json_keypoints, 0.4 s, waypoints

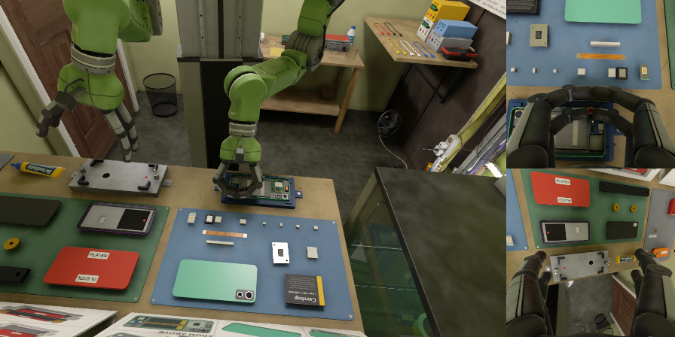R 355 -276 202, 6 -33 -94, -19 -93 31, 126, tips 18 -74 147, 18 74 147, -18 74 147, -18 -74 147. L 389 8 37, 47 -9 -87, -20 -98 0, 0, tips 18 8 130, 18 -6 129, -18 -10 131, -18 10 131. Base. Camera 797 -47 550, -69 15 -71, 14 99 7
{"right": {"points": [347.9, -236.4, 315.2, 368.2, -208.0, 179.1, 341.0, -343.9, 225.1], "thumb": [18.4, -73.9, 146.6], "index": [18.4, 73.8, 146.7], "middle": [-18.4, 73.8, 146.7], "ring": [-18.4, -73.8, 146.7]}, "left": {"points": [331.8, 19.5, 141.8, 386.9, -1.7, 36.8, 390.8, 17.9, 36.8], "thumb": [18.4, 7.7, 129.7], "index": [18.4, -5.7, 129.4], "middle": [-18.4, -10.2, 131.0], "ring": [-18.4, 10.3, 130.9]}, "base": [0.0, 0.0, 0.000]}

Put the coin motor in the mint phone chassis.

{"right": {"points": [347.9, -236.3, 315.2, 368.3, -207.9, 179.1, 341.0, -343.9, 225.0], "thumb": [18.4, -73.8, 146.7], "index": [18.4, 73.6, 146.7], "middle": [-18.4, 73.6, 146.7], "ring": [-18.4, -73.6, 146.7]}, "left": {"points": [321.1, 12.0, 133.7, 376.1, -9.0, 28.7, 380.2, 10.6, 28.8], "thumb": [18.4, 7.5, 130.2], "index": [18.4, -4.4, 128.2], "middle": [-18.4, -5.4, 128.6], "ring": [-18.4, 5.6, 128.5]}, "base": [-0.3, 0.3, 0.000]}
